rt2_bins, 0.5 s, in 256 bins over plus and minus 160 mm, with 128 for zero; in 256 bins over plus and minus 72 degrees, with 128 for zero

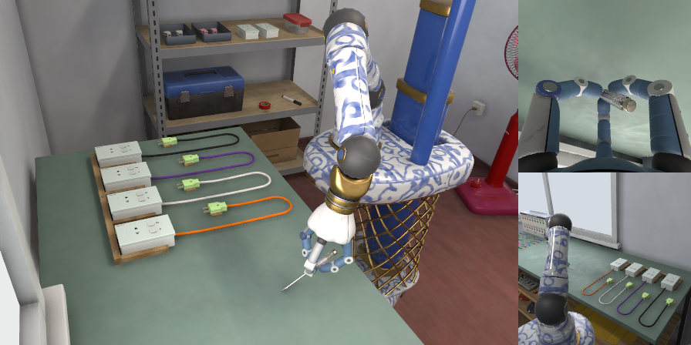R 443 430 50, 23 2 -97, -10 99 -1, 12, tips 0 -12 131, 13 7 134, -14 7 132. Base. Camera 831 964 686, -36 -76 -54, -92 40 5

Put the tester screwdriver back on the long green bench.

0 115 127 109 127 141 128 255 128 128 128 128 126 127 127 131 130 128 128 128
